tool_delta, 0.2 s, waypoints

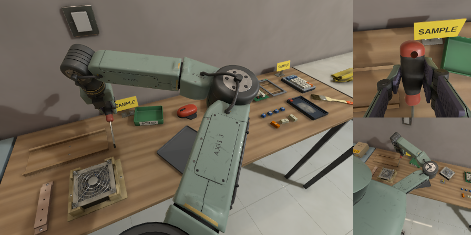R -262 406 471, -12 91 39, 95 0 30, 32. Base. Head -20 44. Camera 538, 0 70 72, 100 0 0

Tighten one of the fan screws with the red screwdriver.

R500468500501501499495 B500500500
